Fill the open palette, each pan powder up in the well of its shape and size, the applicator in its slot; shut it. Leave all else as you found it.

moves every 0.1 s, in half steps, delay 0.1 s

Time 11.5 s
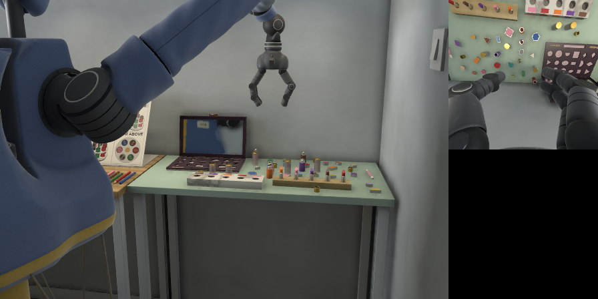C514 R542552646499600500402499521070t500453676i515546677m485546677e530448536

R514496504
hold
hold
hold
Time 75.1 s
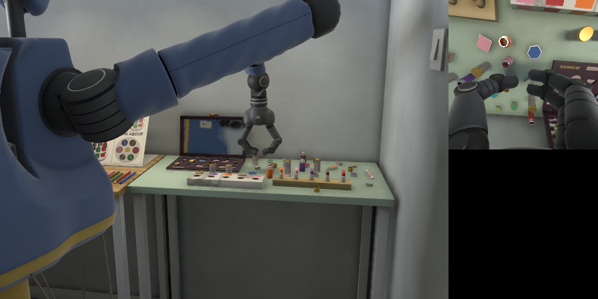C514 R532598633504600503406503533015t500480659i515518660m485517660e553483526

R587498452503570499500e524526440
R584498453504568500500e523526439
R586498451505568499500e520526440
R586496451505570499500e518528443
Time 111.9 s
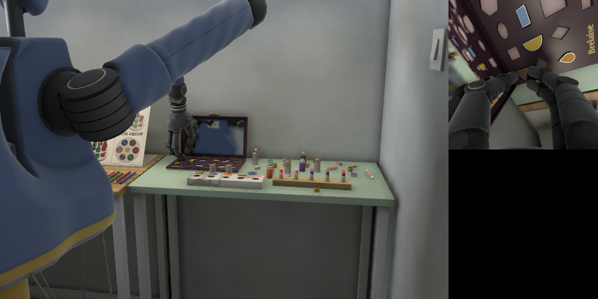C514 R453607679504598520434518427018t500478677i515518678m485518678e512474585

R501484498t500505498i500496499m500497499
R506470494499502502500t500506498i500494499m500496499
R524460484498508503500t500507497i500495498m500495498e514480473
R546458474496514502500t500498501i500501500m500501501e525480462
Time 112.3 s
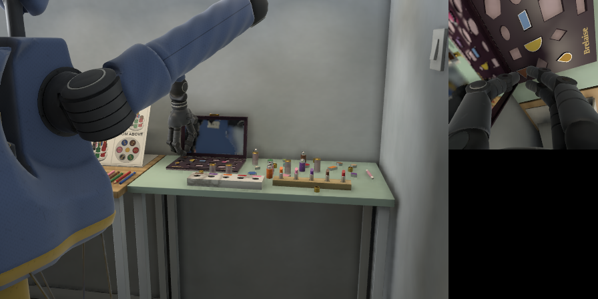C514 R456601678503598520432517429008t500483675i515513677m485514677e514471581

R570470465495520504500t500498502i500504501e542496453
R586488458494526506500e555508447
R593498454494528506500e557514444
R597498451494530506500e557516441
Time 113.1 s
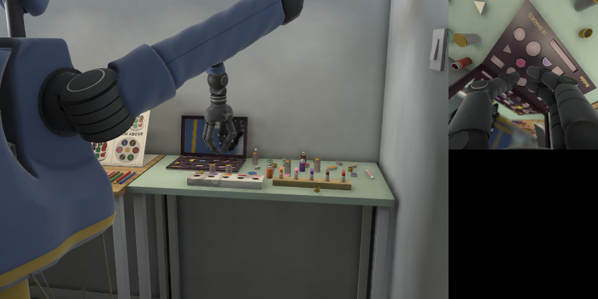C514 R496598659502599510408506461013t500481677i515517678m485516678e536473555

R600496451492528502500e536514447
R598496449492530502500e534518451
R594496452492530502500e531514453
R596496453492530502500e527512455
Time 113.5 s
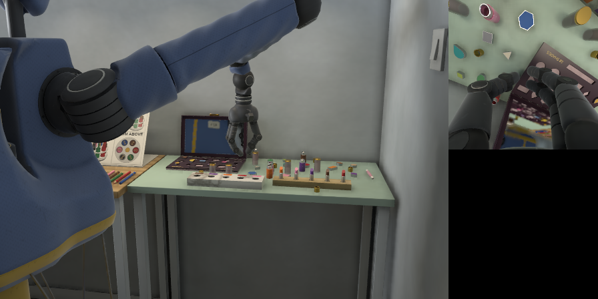C514 R519598648500600505402501482013t500481677i515517678m485516678e544476543

R587498457495526501500e520512463
R576496464496522500500
R550496474496516500500
R528496484497510498500
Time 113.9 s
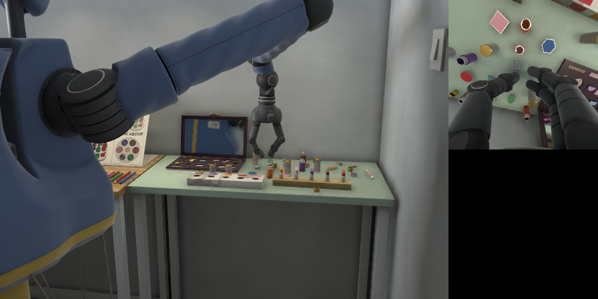C514 R535598640499600501400499499013t500481677i515517678m485516678e548478535

R510498492
hold
hold
R497498501500500500500
R497500501
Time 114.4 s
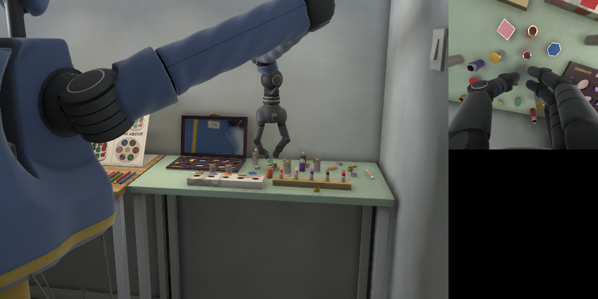C514 R537598639500600500400500501013t500481677i515517678m485516678e548478534

R497516501
R496532502
R496540502
R497536501e503520514
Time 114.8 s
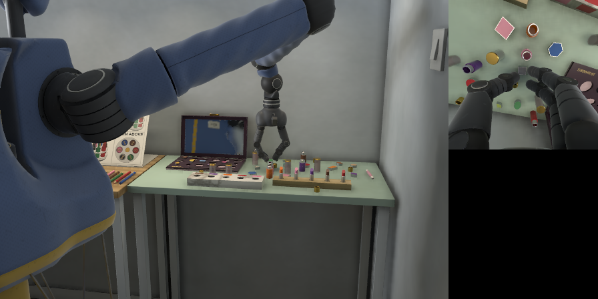C514 R537603640500600500400500501013t500481677i515517678m485516678e549481536

R498528499
R498516499
R498506499500502500500
hold
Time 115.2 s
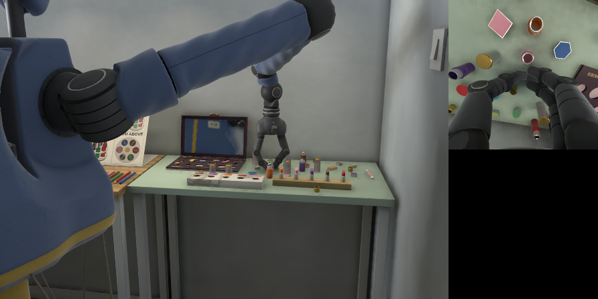C514 R537609640500600500400500501012t500482677i515517678m485516678e550483537

hold
Ri500496500m500496500
Ri500495500m500495500
R496498500m500495500
Ri500495500m500495500
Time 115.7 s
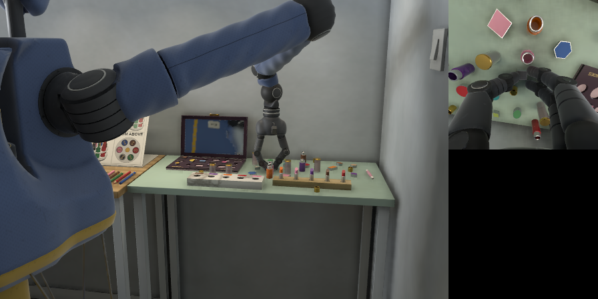C514 R537609640500600500400500502009t500482677i515514678m485513678e550483537

Ri500495500m500495500
Rt500501500i500499500m500499500
Rt500507498i500496498m500496498
Rt500508498i500495498m500496498
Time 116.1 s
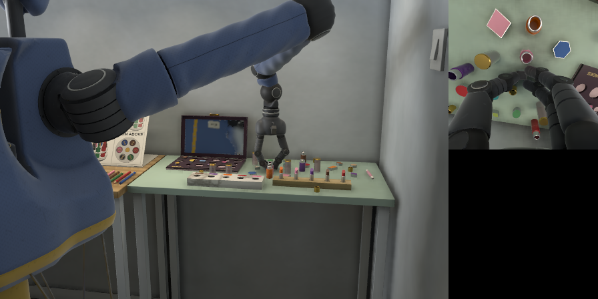C514 R537609640500600500400500502006t500482677i515512678m485510678e550483537

Rt500508497i500494498m500495498
Rt500506498i500495498m500495498
Rt500505498m500495498
Rt500506498i500495498m500494498
Rm500494497
R498498499t500507497i500494497m500493497
R496490500t500506498i500495498m500494498
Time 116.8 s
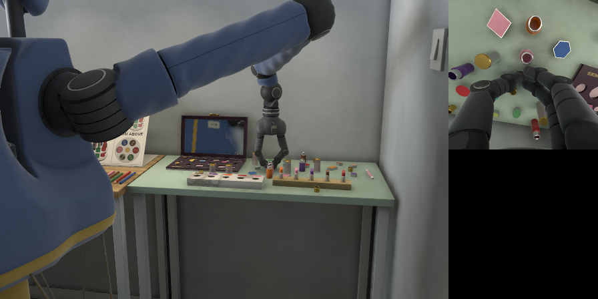C514 R537609640500600500400500502000t500487675i515509677m485509678e550483537

R490478501t500505498i500496498m500495498
R475464511t500504498m500496498
R460460520500502500500t500503498i500498499
R441472532500506500500t500503499m500497499
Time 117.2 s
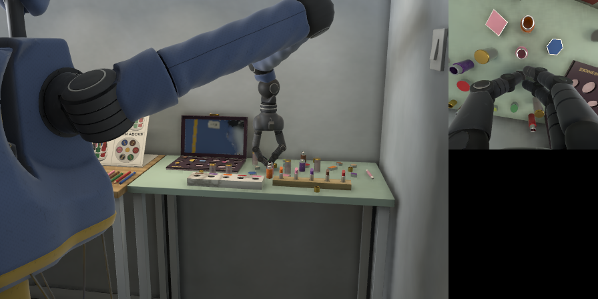C514 R532603642500600500400500502000t500486676i515508677m485508677e548480539

R428490538500506500500e476496551
R419498542498506499500t500503499m500498499e472498558
R419496542500508500500e472502558
R419496542500508500500e473504556
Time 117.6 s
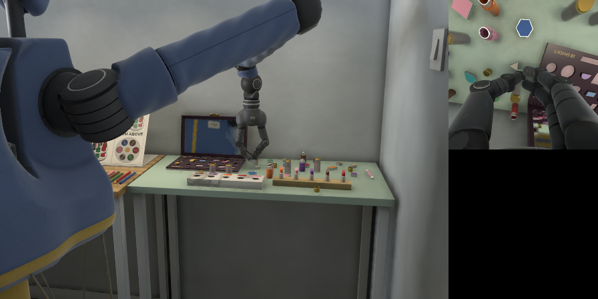C514 R515602651500600500400500508000t500486676i515508677m485508677e542479550

R419496542500506500500e472508558
R418498544500506500500t500502499i500499500e468508560
R418498544502506501500e465506558
R419496542502506501500
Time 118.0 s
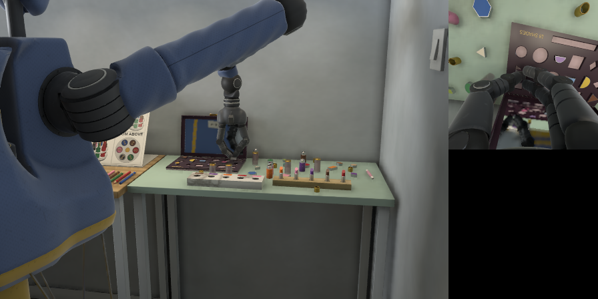C514 R498602660500600500401500513000t500486676i515508677m485508677e534479563

R420498540499508502500
R418498544499508502500
R420498543500506500500e456508558
R419496542500506500500e453504555
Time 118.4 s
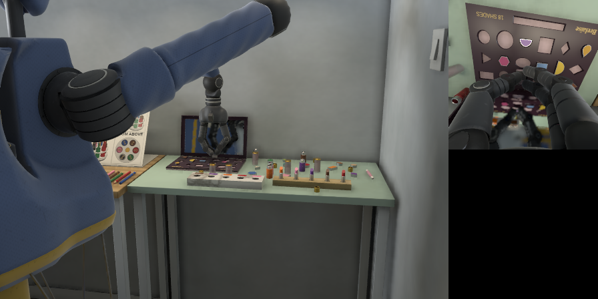C514 R480602670500600499402500518000t500486676i515508677m485508677e525480576

R420496540500506500500e454506554
R434502535502506501500
R448506527502504501500
R467508515
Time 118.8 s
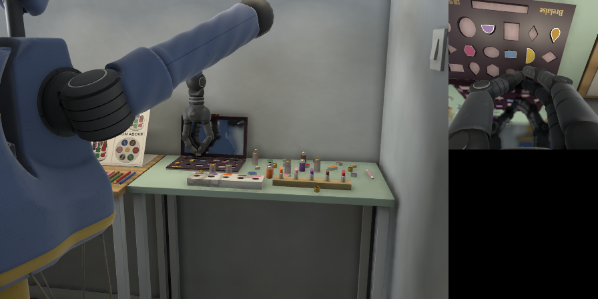C514 R465603677499600499402499522000t500486676i515508677m485508677e516482586

R482506506
R493502500
hold
hold
R500504500501502498500
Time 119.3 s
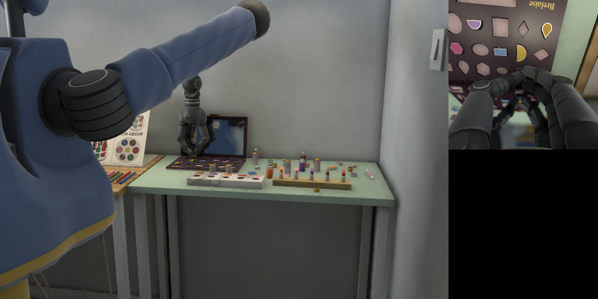C514 R463604678499600499402499522000t500486676i515508677m485508677e515483587

R500510500
R498510499
R498508499
R498506499
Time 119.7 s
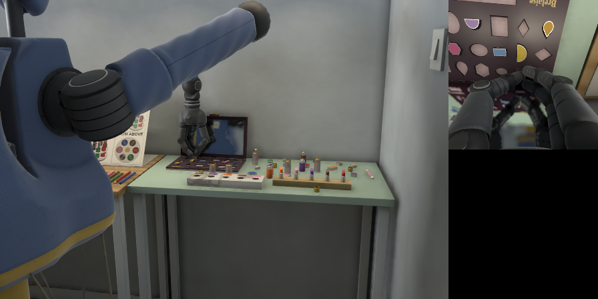C514 R464606678500600500403500523000t500486676i515508677m485508677e515484588

R497506501
hold
R498500499
hold
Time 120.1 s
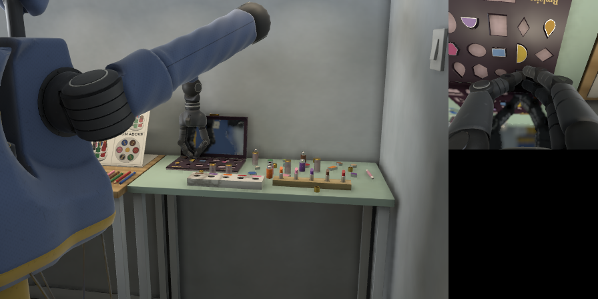C514 R464607678500600500403500523000t500486676i515508677m485508677e515485588

hold
Rm500498499
Rt500501500i500501500m500501500
Rt500498500i500505500m500505500
Rt500496501i500508501m500508501
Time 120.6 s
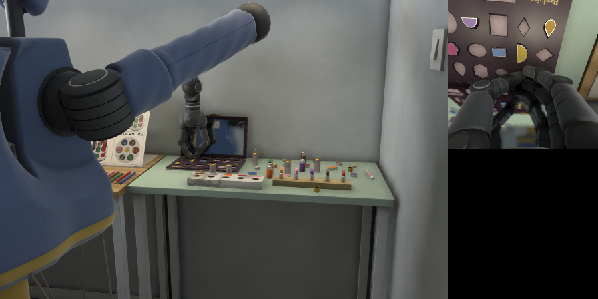C514 R464608678500600500403500523000t500487675i515509677m485509677e515485588

Rt500495502
Rt500495502
Rt500495501i500502500m500502500
hold
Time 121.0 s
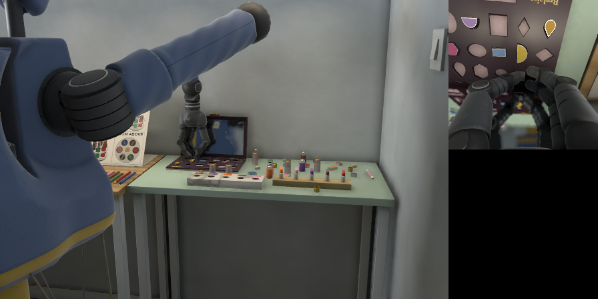C514 R464607678500600500403500523010t500483676i515516678m485516678e515485588

Rt500496501
hold
hold
Rt500499501
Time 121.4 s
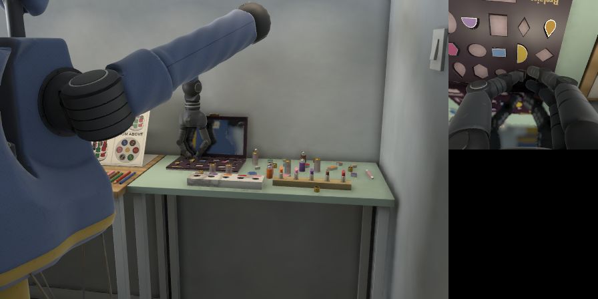C514 R464608678500600500403500523014t500480677i515517678m485517678e515485588

hold
hold
Rt500501500
R497498501500504500500
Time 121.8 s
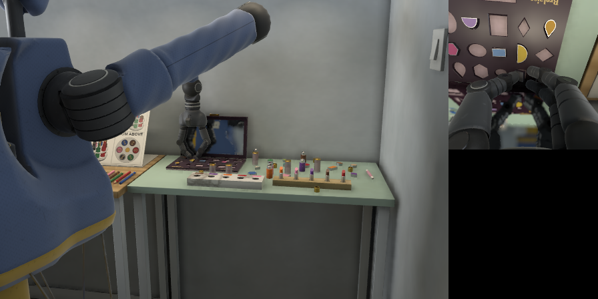C514 R464607678500600500403500523014t500480677i515517678m485517678e515485588

R499500502500512500500
R502500501500518500500
R502500501500520500500
R500500500500516500500
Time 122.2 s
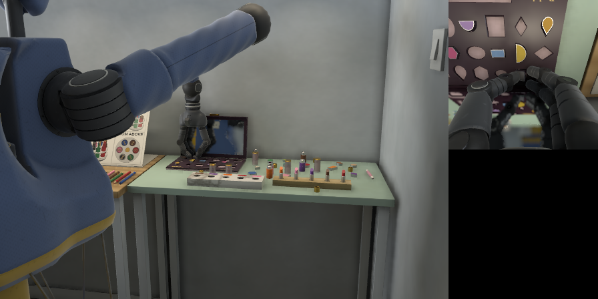C514 R464608679500600500405500532012t500482677i515517678m485517678e516487588

R498498499500508500500
hold
R497498501
hold
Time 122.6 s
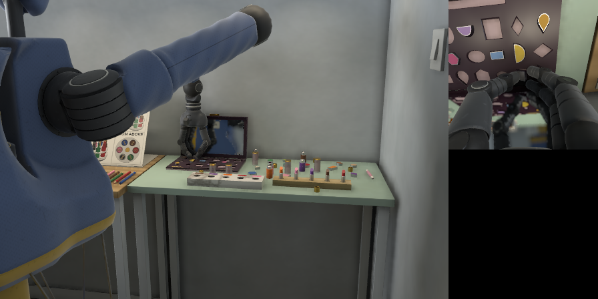C514 R464608679500600500407500538012t500482677i515517678m485517678e516487588

hold
Rt500505500i500495500m500495500
hold
Rt500506500i500495500m500495500
Rt500506500i500499500m500495500
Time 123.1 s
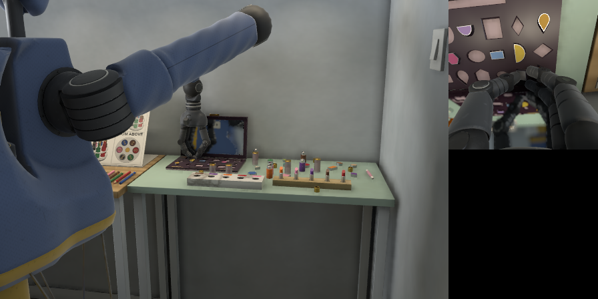C514 R464608679500600500407500537006t500484677i515514678m485513678e516487588

Rt500507500m500495500
Rt500503499i500498499m500499500
Rt500506497i500494498m500497498
Rt500509495i500490497m500494497
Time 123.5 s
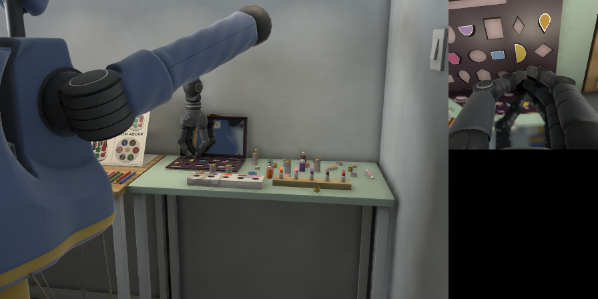C514 R465607679500600500407500538003t500487678i515515679m485510679e516487588

Rt500512494i500488496m500492496
hold
Rt500511495i500488496m500497499
Rm500498499
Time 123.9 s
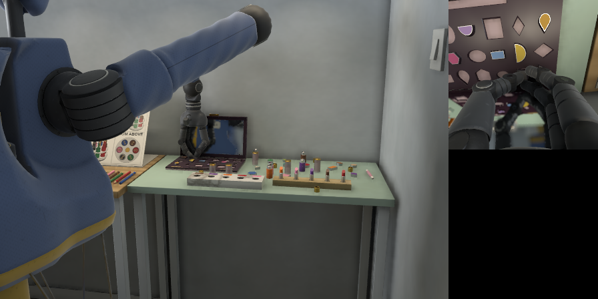C514 R465608679500600500407500538000t500489676i515513679m485504675e516487588

hold
hold
R497498498500484500500e497496501
R495498497502470501500
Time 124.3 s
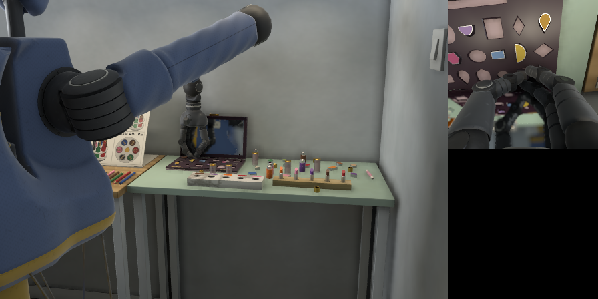C514 R464608679500600500407500536000t500489676i515513679m485504675e516486588

R494498499502478501500t500509496i500490496m500499500
R497498498t500505498i500493497m500502501
R497500498
R497502498t500506497i500492497
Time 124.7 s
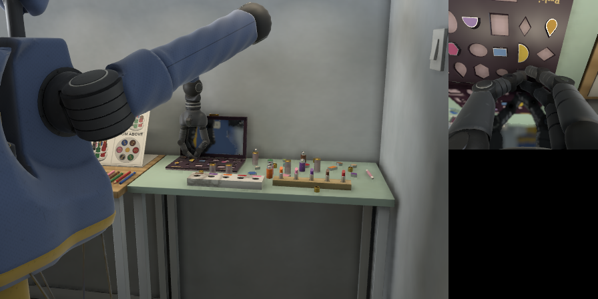C514 R464608679499600500403499524000t500489676i515513679m485504675e516485587

Rt500507497m500500501
Rt500509497i500491497m500499500
Rt500510496i500490496m500498499
Rt500511495i500489496m500498499
R498498499
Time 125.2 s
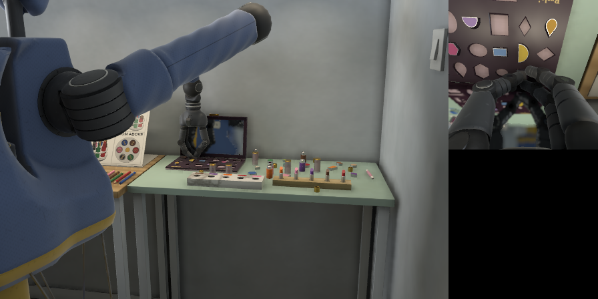C514 R464608678499600500403499524000t500489676i515513678m485504675e516485587

Rt500511495i500488496m500498499
hold
hold
Rt500509496i500490496
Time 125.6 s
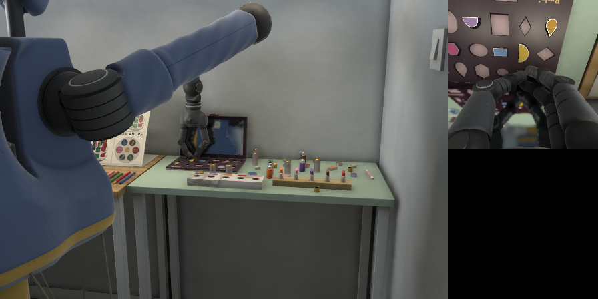C514 R464607678499600500403499524000t500489676i515513679m485503675e516485587

Rt500504499i500496499m500499500
Rt500499500i500501500m500501500
Rt500498500i500502500m500502500
Rt500497500i500503500m500504500
